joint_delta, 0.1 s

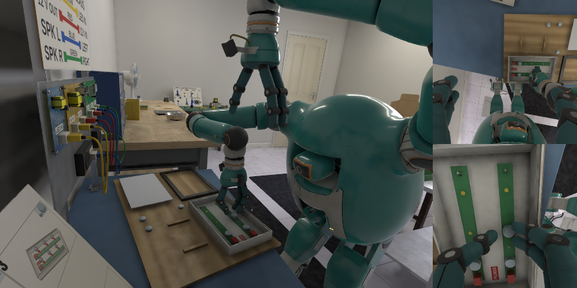R joints 90 57 -64 131 82 -93 -89, 356 -111 47, -4 0 -100, -100 -3 4, 19, tips 0 -19 146, 12 17 147, -12 17 146. L joints 145 51 -75 89 -57 106 -15, 437 45 381, 0 0 -100, 0 -100 0, 126, tips 0 75 145, 12 -74 147, -12 -74 147. Torso joints 390. Base. Camera 732 414 445, -48 -83 -28, -87 48 7

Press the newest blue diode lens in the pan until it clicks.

R494514499502481506488499t500500500i500500500m500501500
